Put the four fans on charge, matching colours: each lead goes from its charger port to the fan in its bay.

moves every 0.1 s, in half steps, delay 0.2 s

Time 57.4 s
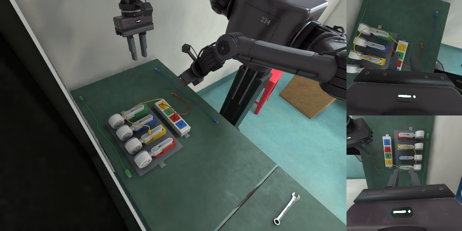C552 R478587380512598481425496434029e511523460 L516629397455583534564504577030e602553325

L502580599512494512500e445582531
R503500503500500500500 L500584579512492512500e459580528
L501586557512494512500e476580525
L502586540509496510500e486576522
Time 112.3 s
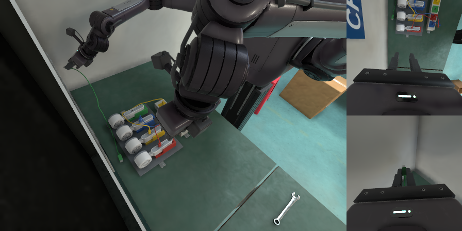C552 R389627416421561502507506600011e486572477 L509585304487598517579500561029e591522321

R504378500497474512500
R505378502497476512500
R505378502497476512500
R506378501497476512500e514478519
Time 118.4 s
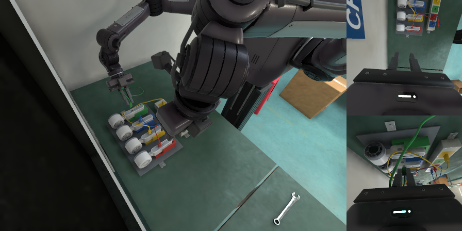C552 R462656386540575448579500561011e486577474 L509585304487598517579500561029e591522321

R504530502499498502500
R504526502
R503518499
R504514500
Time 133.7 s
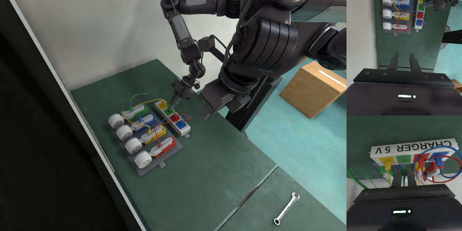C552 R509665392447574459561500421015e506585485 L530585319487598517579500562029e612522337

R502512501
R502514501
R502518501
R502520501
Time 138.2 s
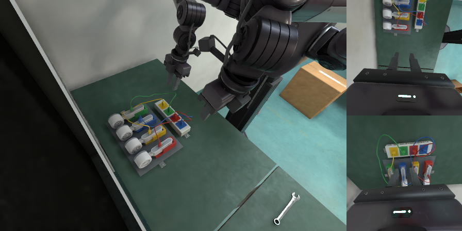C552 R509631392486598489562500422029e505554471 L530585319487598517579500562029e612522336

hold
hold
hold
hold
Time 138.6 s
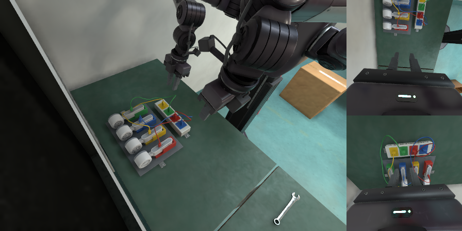C552 R509631392486598489562500421029e505554471 L530585319487598517579500562029e612522336

hold
hold
R502498501
hold
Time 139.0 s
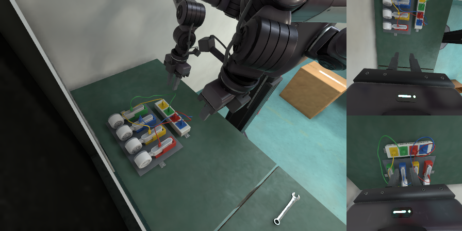C552 R509631392486598489562500421029e505554471 L530585319487598517579500562029e612522336

hold
hold
hold
hold
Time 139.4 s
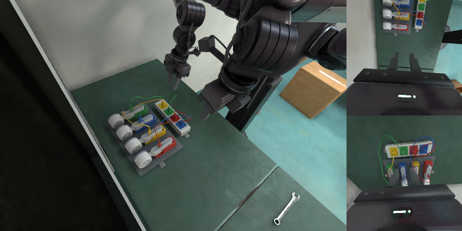C552 R509631392486598489562500421029e505554471 L530585319487598517579500562029e612522336

hold
hold
hold
hold
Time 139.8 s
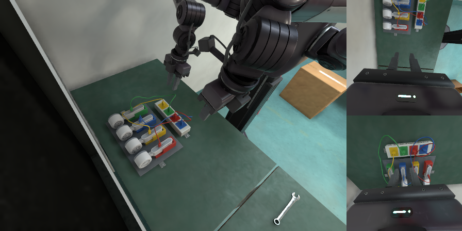C552 R509631392486598489562500421029e505554471 L530585319487598517579500562029e612522336

done
